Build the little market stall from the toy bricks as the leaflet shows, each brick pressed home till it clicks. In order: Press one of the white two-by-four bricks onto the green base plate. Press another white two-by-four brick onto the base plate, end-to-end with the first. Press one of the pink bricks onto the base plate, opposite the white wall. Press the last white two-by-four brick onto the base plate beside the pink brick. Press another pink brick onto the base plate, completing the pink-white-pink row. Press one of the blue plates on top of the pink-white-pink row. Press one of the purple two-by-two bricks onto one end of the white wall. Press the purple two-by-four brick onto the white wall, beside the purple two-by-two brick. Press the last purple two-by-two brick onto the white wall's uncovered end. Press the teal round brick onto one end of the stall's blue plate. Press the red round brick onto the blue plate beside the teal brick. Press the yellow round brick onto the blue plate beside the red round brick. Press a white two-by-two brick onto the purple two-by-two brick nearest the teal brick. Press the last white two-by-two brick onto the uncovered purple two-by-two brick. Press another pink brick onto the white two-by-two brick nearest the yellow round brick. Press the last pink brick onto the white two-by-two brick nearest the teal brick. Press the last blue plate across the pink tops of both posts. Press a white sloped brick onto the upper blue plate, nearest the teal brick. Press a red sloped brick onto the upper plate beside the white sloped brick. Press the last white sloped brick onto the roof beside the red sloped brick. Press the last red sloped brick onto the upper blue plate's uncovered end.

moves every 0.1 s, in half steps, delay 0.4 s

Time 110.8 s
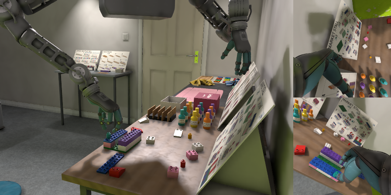C513 R468577463502600505591500458034t514523624i524572625m506572625r490541561e374475482 L587520501484588544470453583096t515512623i521394624m504394625r487393622e610481587

R608498440e594530451
R607498439496500501500e598526456
R607500439
R607500441
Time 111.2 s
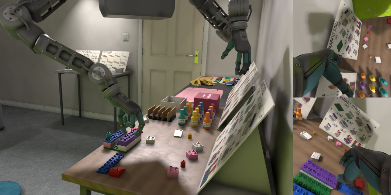C513 R489576451501600504591500458035t514522624i524571625m506572625r490540566e388484473 L587520501484588544470453583096t515512623i521394624m504394625r487393622e610481587

R599506445498500501500
R587516452
R558532467497500500500
R529544482497500500500
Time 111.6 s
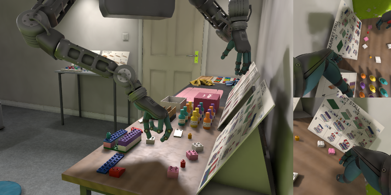C513 R512576439501600502591500458035t514522624i524571625m506572625r490540566e409490463 L587520501484588544470453583096t515512623i521394624m504394625r487393622e610481587

R506542495
R502530499
R500518500
R498510501
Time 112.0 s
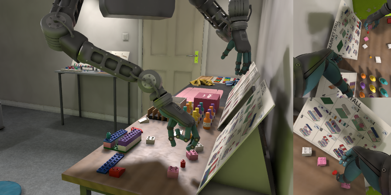C513 R530579429500600501591500459035t514522624i524571625m506572625r490540566e429492459 L588520501484588544470453583096t515512623i521394624m504394625r487393622e610481587

R498506501
R500502500
hold
hold
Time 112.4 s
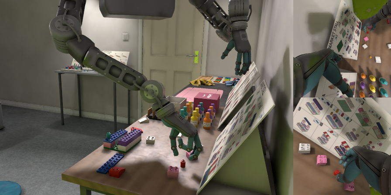C513 R531586428500600500591500459035t514522624i524571625m506572625r490540566e433494461 L587520501484588544470453583096t515512623i521394624m504394625r487393622e610481587

hold
R498510501t501505500i500495500m500496500
R497520502
R497524502i500495500m500496500
R498520501t500504500i500495500m500496500
